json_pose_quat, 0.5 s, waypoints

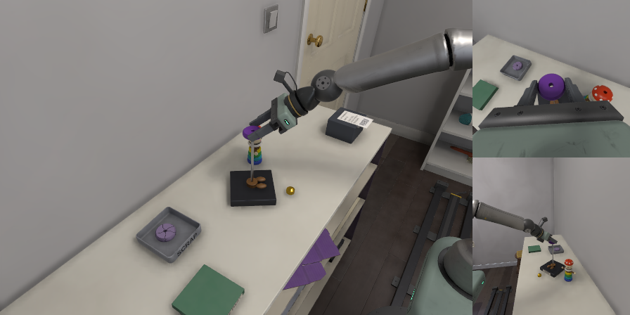R 648 103 233, 67 42 -62, 53 -85 0, 55. Camera 243 680 701, 49 -60 -63, -79 -62 -2
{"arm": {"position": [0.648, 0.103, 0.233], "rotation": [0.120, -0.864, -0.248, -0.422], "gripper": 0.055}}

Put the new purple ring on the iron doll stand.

{"arm": {"position": [0.648, 0.103, 0.117], "gripper": 0.046}}
